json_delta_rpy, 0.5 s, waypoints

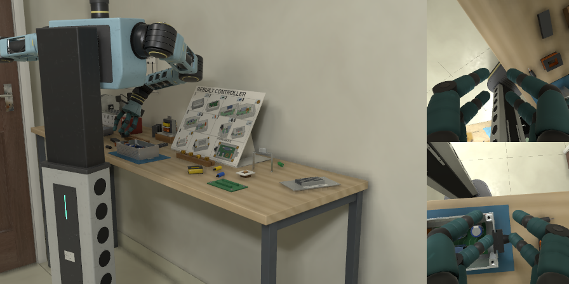R 294 147 93, -48 22 -85, 40 91 1, 38, tips 19 -27 131, 19 27 131, -19 23 132, -19 -13 127. L 301 380 180, 0 0 -100, 58 -82 0, 21, tips 18 19 131, 19 -19 131, -19 -19 131, -19 19 131. Base. Camera -1197 -1167 461, 84 49 -21, 50 -86 -1

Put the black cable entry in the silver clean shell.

{"right": {"position": {"x": 0.6, "y": -2.4, "z": -1.4}, "rotation": {"roll": -0.3, "pitch": -0.4, "yaw": 0.0}, "thumb": {"thumb_x": 0.0, "thumb_y": -0.2, "thumb_z": 0.0}, "index": {"index_x": 0.0, "index_y": 0.3, "index_z": 0.1}, "middle": {"middle_x": 0.0, "middle_y": -16.0, "middle_z": -5.1}, "ring": {"ring_x": 0.0, "ring_y": 14.1, "ring_z": -6.1}}, "left": {"position": {"x": 0.2, "y": -2.1, "z": 0.4}, "index": {"index_x": 0.0, "index_y": -0.3, "index_z": 0.1}, "middle": {"middle_x": 0.0, "middle_y": 0.1, "middle_z": 0.0}, "ring": {"ring_x": 0.0, "ring_y": -0.4, "ring_z": -0.1}}}
